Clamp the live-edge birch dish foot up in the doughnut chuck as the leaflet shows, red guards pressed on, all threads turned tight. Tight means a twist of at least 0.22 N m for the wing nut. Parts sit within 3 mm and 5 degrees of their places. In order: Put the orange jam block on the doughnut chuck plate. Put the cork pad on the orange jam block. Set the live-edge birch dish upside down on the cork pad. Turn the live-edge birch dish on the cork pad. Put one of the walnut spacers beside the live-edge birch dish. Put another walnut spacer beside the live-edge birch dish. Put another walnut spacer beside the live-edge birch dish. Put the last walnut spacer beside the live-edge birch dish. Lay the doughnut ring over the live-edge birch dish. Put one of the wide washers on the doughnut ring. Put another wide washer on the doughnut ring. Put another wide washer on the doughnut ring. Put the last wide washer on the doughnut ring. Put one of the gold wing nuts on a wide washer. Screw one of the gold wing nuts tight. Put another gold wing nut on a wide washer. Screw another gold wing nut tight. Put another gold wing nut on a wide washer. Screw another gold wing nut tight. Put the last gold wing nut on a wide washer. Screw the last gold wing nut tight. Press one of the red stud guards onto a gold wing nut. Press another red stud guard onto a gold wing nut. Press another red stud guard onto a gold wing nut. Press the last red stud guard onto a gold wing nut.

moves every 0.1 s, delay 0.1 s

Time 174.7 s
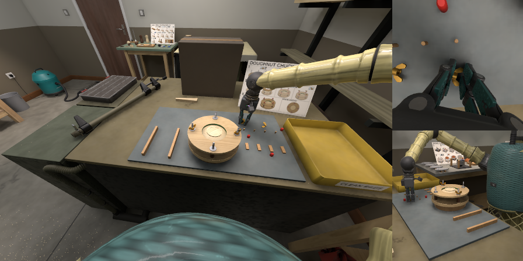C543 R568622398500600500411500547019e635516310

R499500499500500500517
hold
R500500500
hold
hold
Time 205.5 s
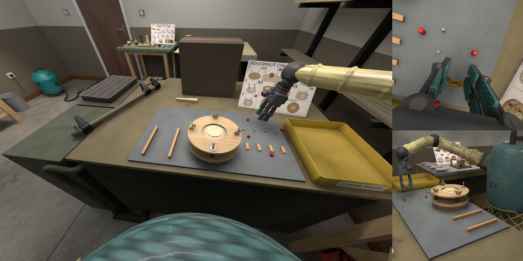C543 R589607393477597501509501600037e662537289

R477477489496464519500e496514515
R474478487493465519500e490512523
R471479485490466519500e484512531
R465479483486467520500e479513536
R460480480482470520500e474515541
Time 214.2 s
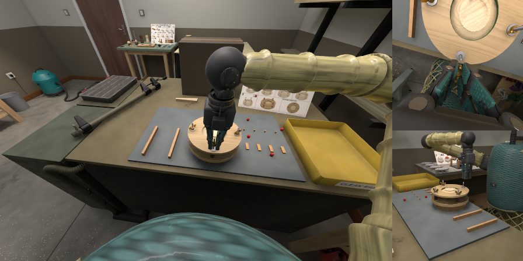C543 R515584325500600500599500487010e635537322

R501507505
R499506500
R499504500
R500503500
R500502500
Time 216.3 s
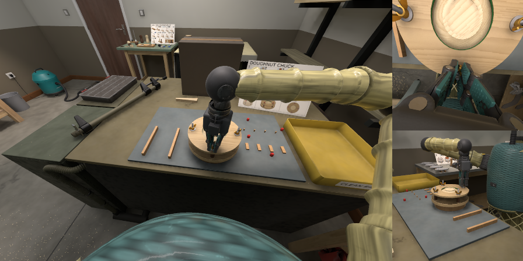C543 R516595329500600500590500456010e636541323

R500501500500554500500
R500501500499554501500e499482492
R499501500500553501500e499483493
R499501500500554500500e499482493
R499501500499547500500
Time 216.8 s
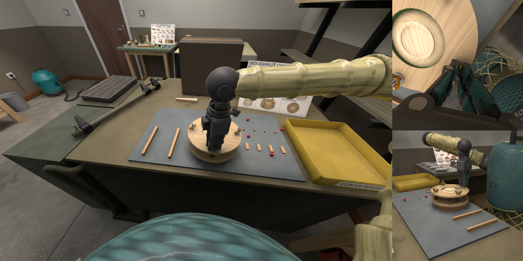C543 R516595329500600500510500401010e636530318

R500501500500527500500
R500501500500509500510
R500501500500501500507
hold
hold
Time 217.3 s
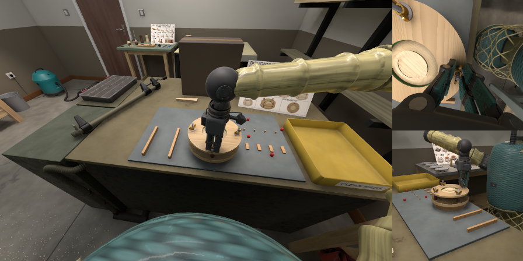C543 R516595329500600500466500406021e635525316

hold
hold
hold
R499500500
hold
hold
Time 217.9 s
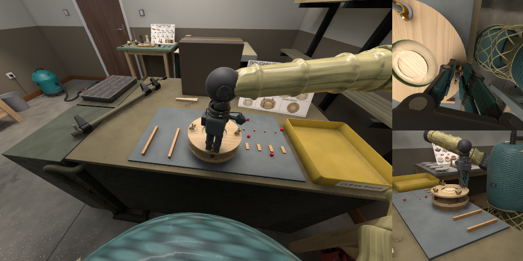C543 R516595329500600500467500406018e635525316

R513497496
R525494492e525507480
R525494486
R514497483
R495498478
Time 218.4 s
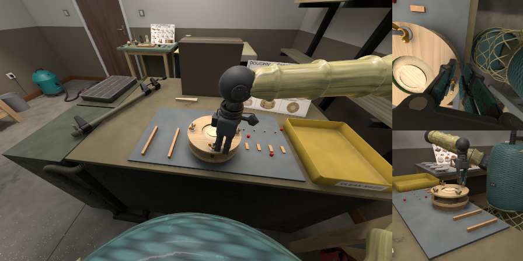C543 R524593325500600500467500406018e642527309

R481499476e485489510
R472499489e474490520
R467500506e468491525
R464500513e466492526
R466500513e468493523
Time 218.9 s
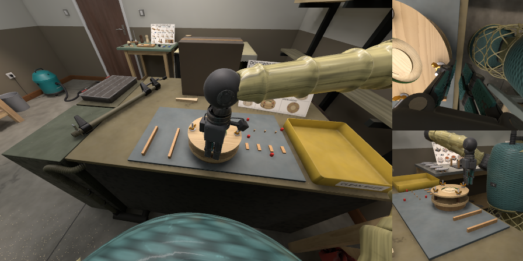C543 R513593321501600500466500406017e634522315

R478500518e480499516
R491500525500500501500e493505508
R504500532e504509502
R512500534e511511498
R517500529e515510495
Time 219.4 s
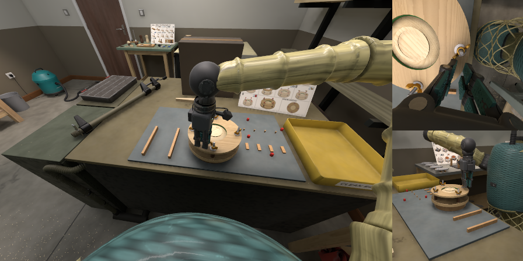C543 R507593334500600499466499406017e625522322

R520500521e517509492
R526500506e523507485
R532501491e529507478
R535500486e532507474
R532500486e530506474
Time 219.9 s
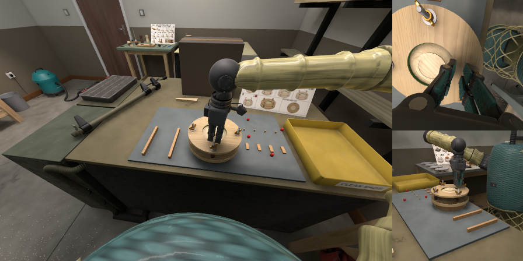C543 R520593338499600500467500406017e636527316

R518500481e518502482
R505500473e507497490
R493500467e498493498
R487500466e491490503
R482500472e485488508
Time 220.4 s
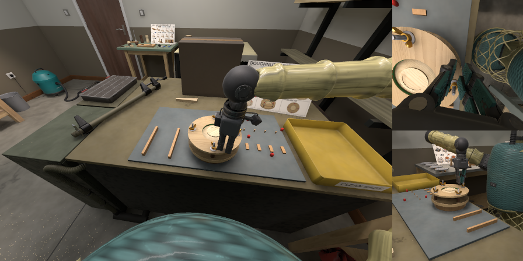C543 R525593325500600501466500406017e645527307

R478499481e480488513
R471499497e473490521
R467500510e468492525
R465501515e466494525
R469500514e470495521
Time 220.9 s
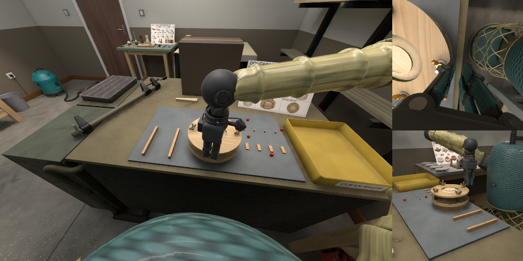C543 R512593321500600500466500406017e632521316

R483500519e483501513
R497500528e497507506
R508500534e506511501
R513500534e511510497
R518500526e515509493
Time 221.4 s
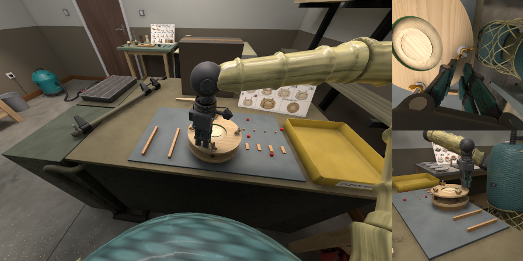C543 R507593335500600499466499406017e625522322

R523500514e519508489
R529500500e526507482
R533500489e531506476
R533500485e531507475
R528500485e526506477
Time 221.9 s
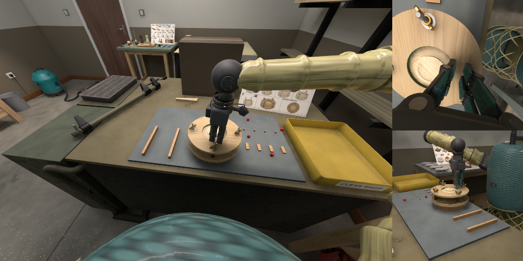C543 R522593338499600500467500406017e638527314

R514500479e515502485
R500499470e503495493
R490499466e494490500
R485500466e490488504
R481501476e483489510
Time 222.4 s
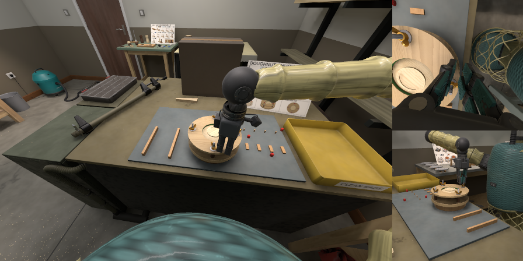C543 R525594323500600501467501406017e644527307

R476500488e477490516
R469500502e470490522
R465500512e467492525
R466500515e468494524
R472500516e473497520
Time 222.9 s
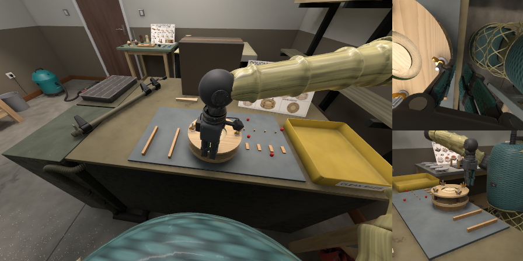C543 R510593322500600500466500406017e631520317

R488500522e489503511
R503500530e504508502
R512500535e511511498
R515500534e512511497
R519500522e516509492
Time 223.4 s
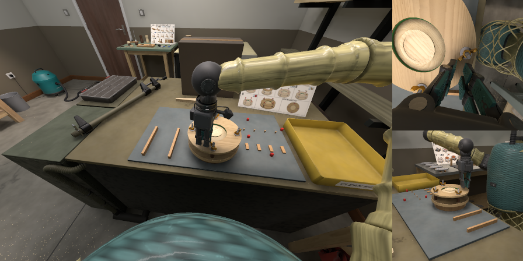C543 R508594336500600499466499406017e626522322

R525499508e522507486
R531500495e528507480
R534500488e531506475
R532500484e530506474
R525499483e524505478
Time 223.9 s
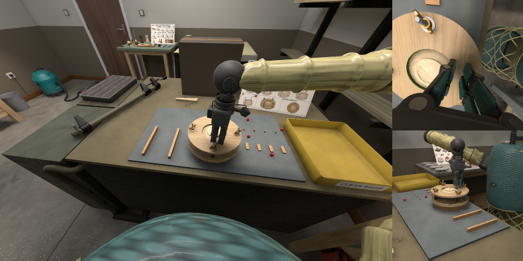C543 R523594337499600500466500406017e639527313

R509500476e511499488
R494500469e498493498
R486500465e491489503
R484500467e489489505
R480500481e483489511
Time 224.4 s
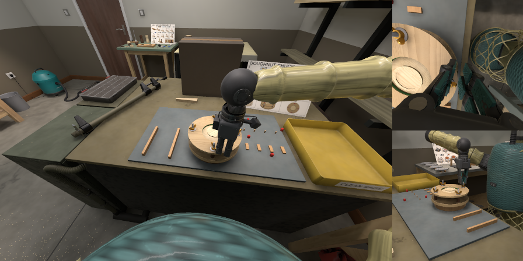C543 R524594322500600501466501406017e644526308

R473500495e474490519
R467500506e468491524
R465500512e467493525
R470500516e470496522
R477500519e477499517
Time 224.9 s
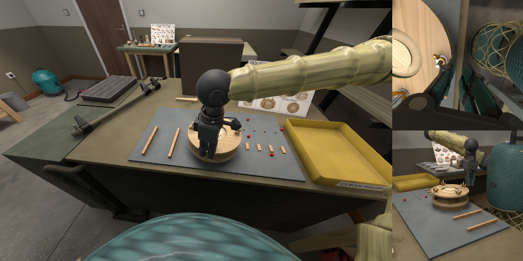C543 R509594322500600500466500406017e629520318

R487500527e487503511
R495500532e496506507
R500500522e500505503
hold
hold
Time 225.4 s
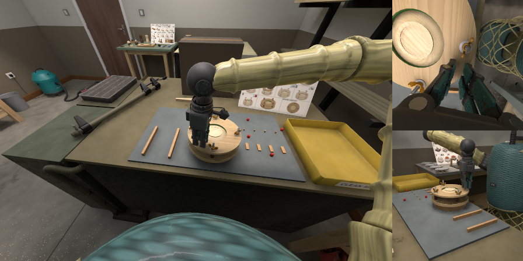C543 R504594334500600499466499406018e623521323

hold
R506500502500512500500
R512500502500523500500e510494489
R516499497500517500500
R518500491500506500500
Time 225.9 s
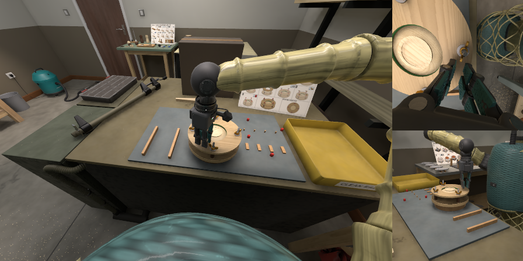C543 R507594334500600500448500414017e625520321

R518500489
R517500489500503500496
R512500492500519500500e510496488
R506500495499537500500e503488489
R501499499499548500500e497481489
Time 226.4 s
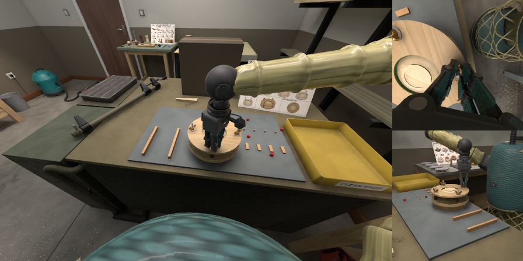C543 R516594329499600500431500428013e633519313

R500499500499552500500
R499499500500553500500e492475488
R499499499500554500500e492476488
R499500500500556500500e491475487
R499499500500556501500
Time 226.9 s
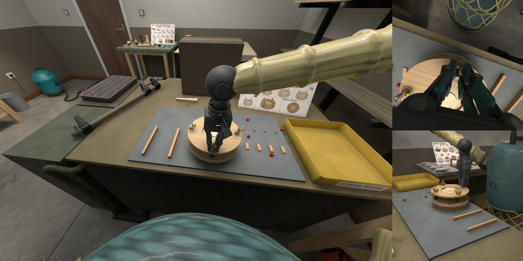C543 R516594329500600500402500518014e630507307

R499499500500555501500e488473484
R499499500499553500500
R500499500499535500500e491483490
hold
hold
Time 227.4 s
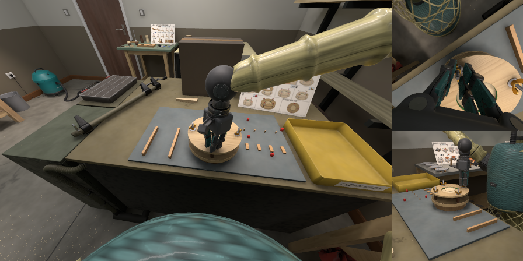C543 R516594329500600500447500585016e625494299

hold
R500499500500501500519
hold
hold
hold
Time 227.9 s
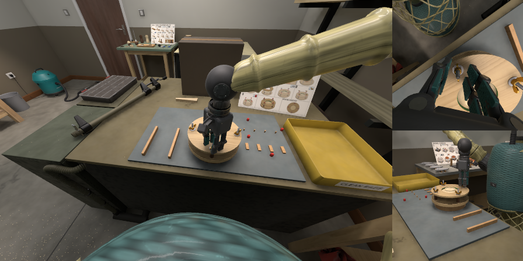C543 R516594329500600500447500585035e624494299

hold
hold
R501479501501496500500
R505460504501490500500e512498485
R516456510500478500500e524511488
R528467520499467499500e531524494
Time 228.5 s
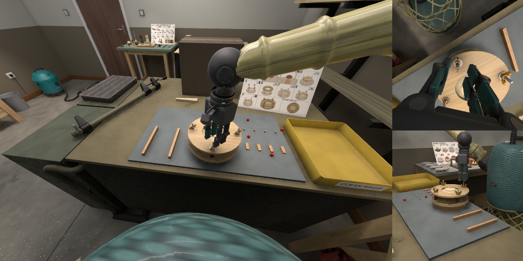C543 R518583331500600501438499579035e627493296

R539480530500462499500e535533496
R545490534500462499500e536537496
R547500535500463499500e533537497
R547508536500464499500e529537498
R547516535500464499500e526537498
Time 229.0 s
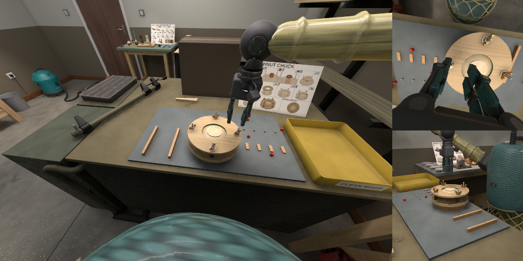C543 R540575347499600500402499521035e645510293

R545522533501464499500e523536498
R543530532501464499500e520535499
R539536529501465499500e517534500
R533544524501465499500e515534501
R526549520501465499500e512533503
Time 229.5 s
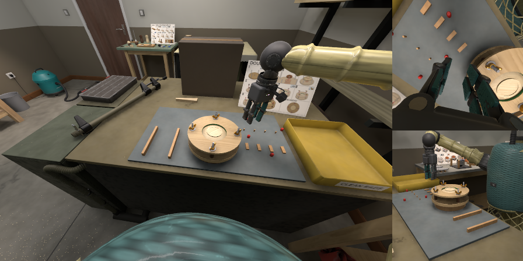C543 R562590364499600499410499456035e657529291

R517551513501467499500e508530505
R510547507501472499500e506524504
R505529502501484499500e502513503
R501510500501494499500e501505501
hold
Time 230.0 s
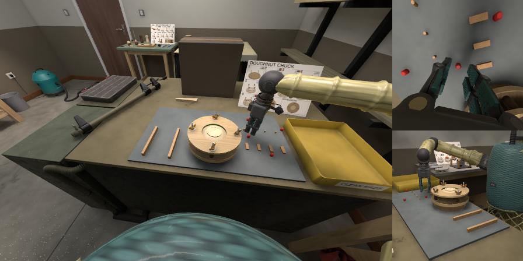C543 R569611369500600500439500421035e661542293

R499500500500500500500
R499503500500501500491
R498514500
R497524499500500500500
R498525500
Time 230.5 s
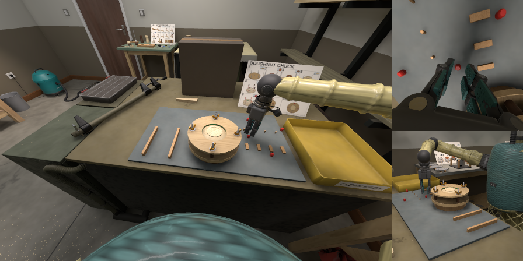C543 R569615369500600500439500421026e662543294

R500520500e501510503
R500511500
R500503499500500500480
hold
hold
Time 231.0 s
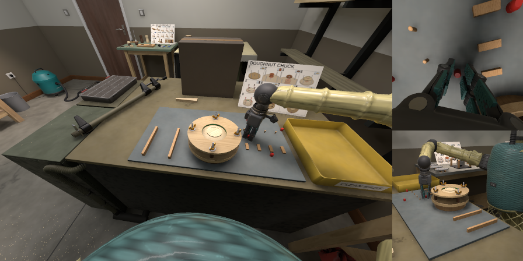C543 R568622369500600500439500421014e662547295

R499500500
hold
R499500500500500500497
R500500500500500500497
R500500500500500500497
R500499500500500500497
R499499500500500500497
R499499500500500500497
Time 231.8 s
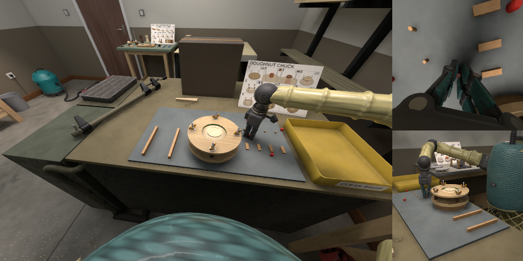C543 R568622369500600500439500421009e662547295

R499500500500500500497
R500500500500500500497
R500500500500500500497
R500500500500500500497
R497486499500500500497
R494463499500500500497e497486498
R486447499500500500497e492478501
R477445497500500500497e487474506
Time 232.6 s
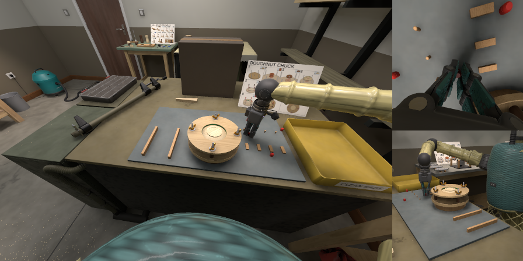C543 R567615369500600500439500421009e661544295

R467448497500501499497e481472513
R459455496500501500497e474472519
R452461495499500500497e471472522
R448466495499500500497e467473524
R446471495500500500497e464474525
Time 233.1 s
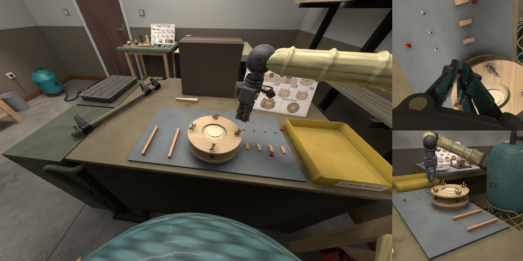C543 R549589367500600500438500421009e650529302

R443476494500500500497e462476525
R442481494500500501497e459478525
R440486494500501501497e457481525
R440491494e455483525
R439497494500500501497e453486525
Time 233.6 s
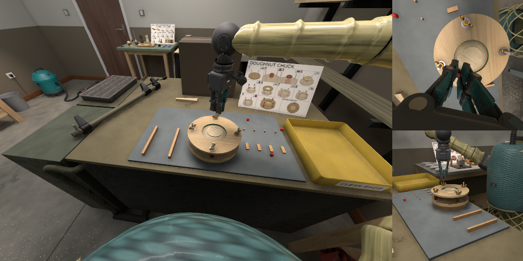C543 R518576364500600500438500422009e628516316

R447506494500500501497e458492523
R463515497e470500518
R477518498500500501497e481504513
R485516499500500501497e488505509
R489510499500500501497e492503506
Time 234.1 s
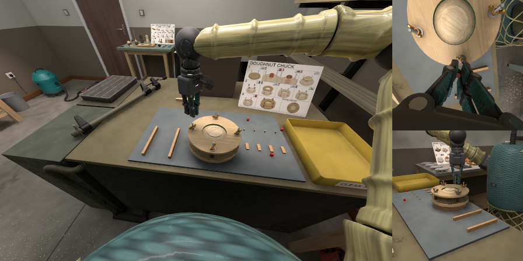C543 R494580361500600500437500422009e608512327

R494506499500500500497e496502504
R498503500500500500497
R499501500500500500497
R500500500500500500497
R500499500500500500497
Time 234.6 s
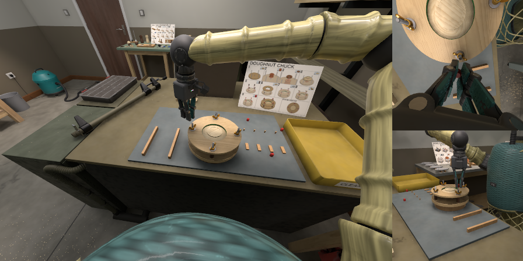C543 R491584361500600500437500422009e605513329

R500500500500500501497
R500500500500500500497
R505501496500500500497
R514503489500500500497
R516506488501500500497
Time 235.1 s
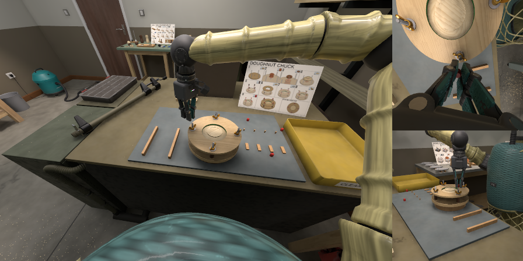C543 R492584361500600499437500422009e607513328

R509507493e509505498
R501507499500500500497
R499505501
R500503500
R499502499
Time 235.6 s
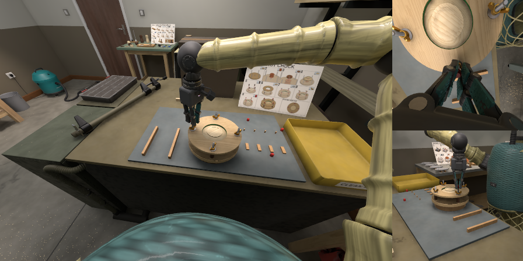C543 R496587358500600500437500422009e611515326

R499503500
R500504500
R500504500
hold
hold
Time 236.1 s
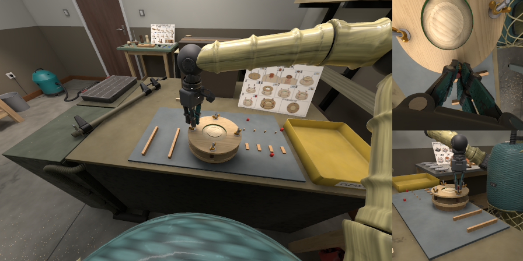C543 R496589358500600500437500422009e611515327

hold
R500503500
R500506500
R500508500
R500509500
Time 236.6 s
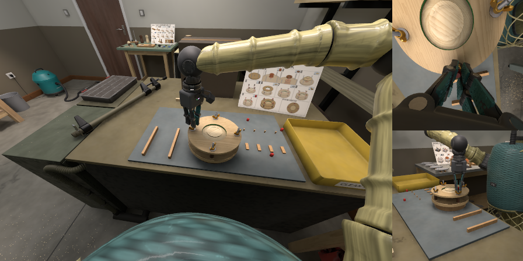C543 R496590358500600500437500422009e611515327

R500510500
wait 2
R500503500
R500498500e500503501
R500497500e500502501
R500497500500500500500
